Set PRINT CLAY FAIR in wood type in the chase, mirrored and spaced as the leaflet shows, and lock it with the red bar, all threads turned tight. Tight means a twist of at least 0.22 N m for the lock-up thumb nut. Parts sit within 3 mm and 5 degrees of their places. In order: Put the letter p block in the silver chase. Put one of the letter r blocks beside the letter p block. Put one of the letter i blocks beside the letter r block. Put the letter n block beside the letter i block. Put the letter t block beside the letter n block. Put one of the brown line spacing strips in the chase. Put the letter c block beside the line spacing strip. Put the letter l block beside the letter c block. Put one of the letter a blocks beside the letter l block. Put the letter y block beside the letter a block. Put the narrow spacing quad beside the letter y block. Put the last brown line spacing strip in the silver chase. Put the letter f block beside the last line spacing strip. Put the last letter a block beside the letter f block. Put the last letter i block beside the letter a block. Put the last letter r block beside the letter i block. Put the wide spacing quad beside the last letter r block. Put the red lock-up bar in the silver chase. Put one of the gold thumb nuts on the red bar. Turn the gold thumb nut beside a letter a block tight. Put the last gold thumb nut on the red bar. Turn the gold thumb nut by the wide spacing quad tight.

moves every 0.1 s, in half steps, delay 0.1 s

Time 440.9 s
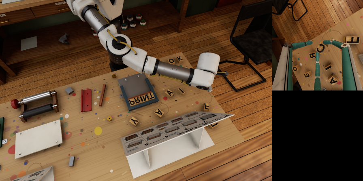C557 R592692385528590532440543432047t500471699i526515700m474515699e484619378

R490496502
R477496503499502501500m504499499
R446496501499508501500i496499499
R414496501499512501500
R378496498499516501500
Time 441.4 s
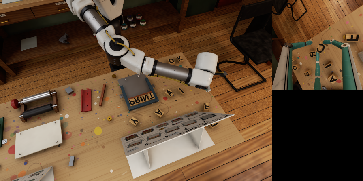C557 R588692385529591531438542433046t500471699i526514700m474515700e476620373

R354496497500520500500
R340498497501522501500
R334498497501522501500e329490448
R334498500501522501500
R334498500500522503500i496500499m504499499
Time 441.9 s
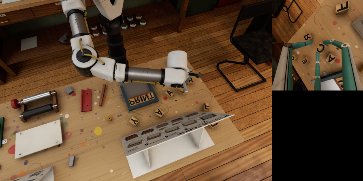C557 R555692383533591525428542444046t500471699i526514700m474515700e442619360

R334498500501522501500
R334496500501522501500i495500499
R336496499501522501500
R336498499501522501500m505500499
R336498496501520501500
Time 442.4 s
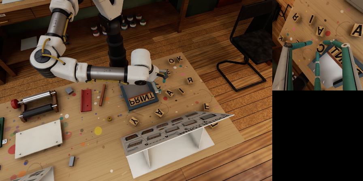C557 R525692382537591520421542455046t500471699i526515699m474514699e407614360

R337502497503520500500i495499499
R354504500503518500500
R377508502503516500500
R415508502501512501500m505499500
R449508501
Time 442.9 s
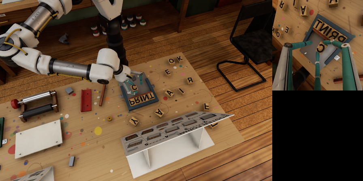C557 R495693381540590516416543467046t500471699i526515699m474515699e378606370

hold
R493502502
hold
Rm506499498
hold
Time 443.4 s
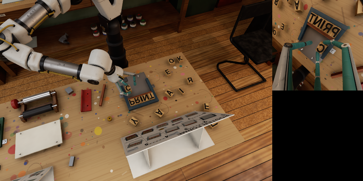C557 R490694380539591515415542469046t500471699i526515699m474515700e376605371

Ri494498499
hold
hold
R500500503
R500504503
R500512503499498501500i494499499
